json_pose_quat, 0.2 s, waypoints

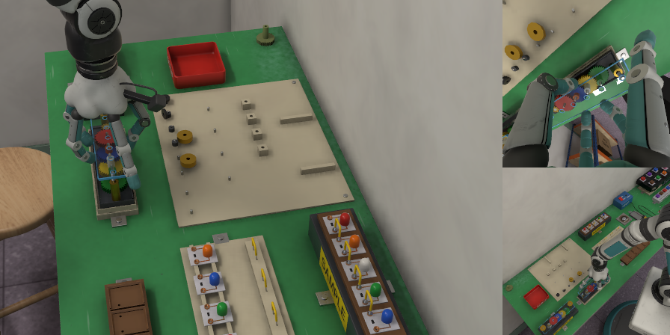R 402 30 80, -1 3 -100, -94 33 2, 50, tips 0 -34 147, 102 -33 138, 19 26 147, -20 27 146, -101 -33 138. Base. Camera 64 -922 904, 41 63 -66, 85 -53 1
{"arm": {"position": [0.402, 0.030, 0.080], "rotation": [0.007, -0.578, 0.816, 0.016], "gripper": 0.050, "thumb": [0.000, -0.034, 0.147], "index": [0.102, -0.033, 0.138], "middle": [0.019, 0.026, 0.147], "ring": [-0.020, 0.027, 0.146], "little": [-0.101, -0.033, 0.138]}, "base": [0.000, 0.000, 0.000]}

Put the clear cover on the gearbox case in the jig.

{"arm": {"position": [0.402, 0.030, 0.078], "gripper": 0.035, "thumb": [0.000, -0.029, 0.145], "index": [0.107, -0.035, 0.134], "middle": [0.017, 0.023, 0.145], "ring": [-0.019, 0.024, 0.146]}}
